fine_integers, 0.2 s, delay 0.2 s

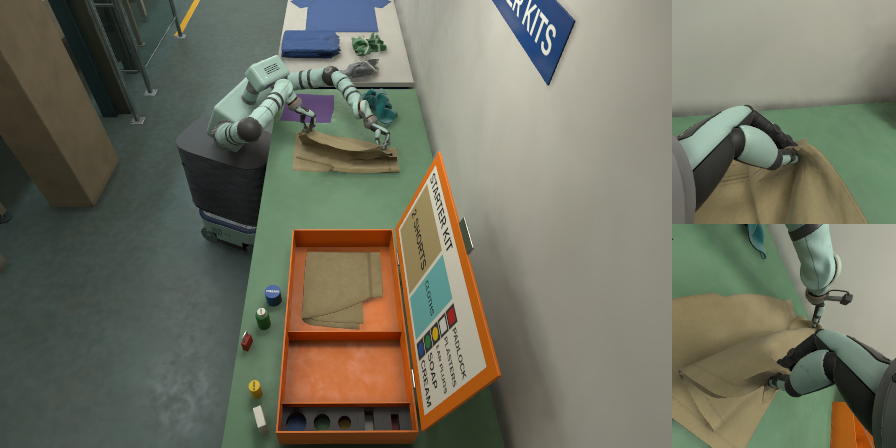R 494 -60 132, 10 -24 -97, 92 38 0, 0, tips 13 31 104, 18 41 105, 3 39 106. L 823 -14 95, 26 -78 -57, -95 -32 0, 0, tips 12 -31 105, 19 -42 106, 4 -43 104. Base. Camera 1182 -1460 1238, -25 62 -74, 93 37 0
49432,-5952,13232,16223,24230,-2115,0,1317,3080,10447,1839,4099,10514,319,3945,10590,82274,-1421,9541,19371,-13962,10102,0,1216,-3102,10532,1863,-4244,10564,375,-4259,10432,0,0,0

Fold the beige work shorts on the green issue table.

50607,-8607,17422,16714,24972,-1331,0,1940,7191,7756,1284,1193,8579,527,2320,9514,82692,-2286,12034,19360,-13961,10125,0,1960,-7493,7635,1301,-1225,8652,437,-3088,9657,2,-8,-4
